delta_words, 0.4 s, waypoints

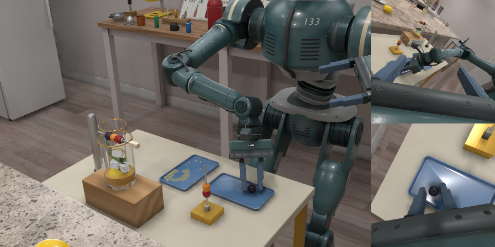R 138 671 983, -1 86 -51, -100 -1 0, 31. L 331 416 1026, -98 20 9, 1 -37 93, 110. Base. Camera 695, -2 44 90, 100 6 0

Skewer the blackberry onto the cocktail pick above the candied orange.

R right 1 down 3 close 16 L right 0
